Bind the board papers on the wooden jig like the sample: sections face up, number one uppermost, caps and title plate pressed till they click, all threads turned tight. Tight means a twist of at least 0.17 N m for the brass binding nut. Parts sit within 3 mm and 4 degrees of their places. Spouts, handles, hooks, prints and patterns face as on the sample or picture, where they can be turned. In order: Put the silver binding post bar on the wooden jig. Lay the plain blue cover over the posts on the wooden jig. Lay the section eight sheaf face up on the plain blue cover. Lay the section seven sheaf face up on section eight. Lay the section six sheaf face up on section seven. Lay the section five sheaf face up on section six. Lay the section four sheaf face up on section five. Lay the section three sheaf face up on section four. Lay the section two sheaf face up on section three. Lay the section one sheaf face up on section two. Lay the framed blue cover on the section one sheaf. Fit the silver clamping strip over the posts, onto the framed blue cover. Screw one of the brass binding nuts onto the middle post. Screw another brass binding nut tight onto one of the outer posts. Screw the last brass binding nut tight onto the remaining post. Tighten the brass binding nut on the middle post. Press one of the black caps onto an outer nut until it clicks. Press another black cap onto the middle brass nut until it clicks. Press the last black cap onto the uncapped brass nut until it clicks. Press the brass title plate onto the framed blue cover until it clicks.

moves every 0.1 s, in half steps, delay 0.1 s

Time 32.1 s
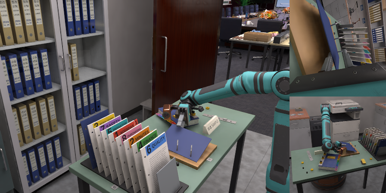C523 R545655522466530411481405475030

R501504498508500496500
R501512498514500490500
R501520498518500486500
R503526500522500482500
R506526505526500482500
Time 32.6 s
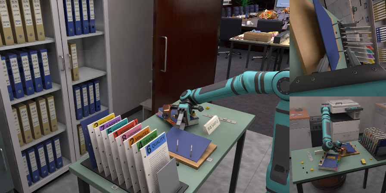C523 R545657522468538413476408469054

R512524513525500484500
R525512532517500488500
R533494544511500494500
R524464530507498504500
R503440503507496516500
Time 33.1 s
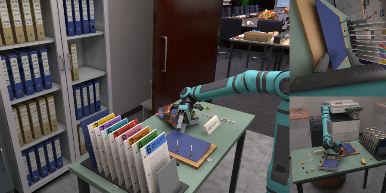C523 R549660527472551418469415458054

R477436469510492529500
R457446450512490540468
R446460439513488546500
R444466435514486548500
R443468434514486548500
